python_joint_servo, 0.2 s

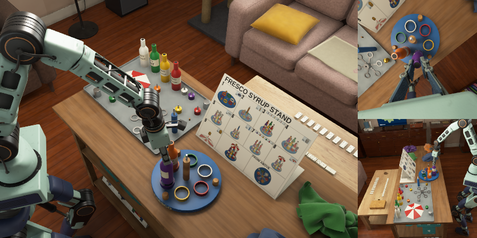R joints 1 24 -7 115 8 33 -15, 499 -50 198, 14 0 -99, 3 -100 0, 20. Torso joints 364. Base. Camera 376 -715 1184, 16 63 -76, 97 -26 -1
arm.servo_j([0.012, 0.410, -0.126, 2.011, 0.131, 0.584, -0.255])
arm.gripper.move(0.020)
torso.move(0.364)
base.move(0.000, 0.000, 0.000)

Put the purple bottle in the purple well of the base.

arm.servo_j([0.013, 0.417, -0.123, 2.024, 0.134, 0.558, -0.257])
arm.gripper.move(0.000)
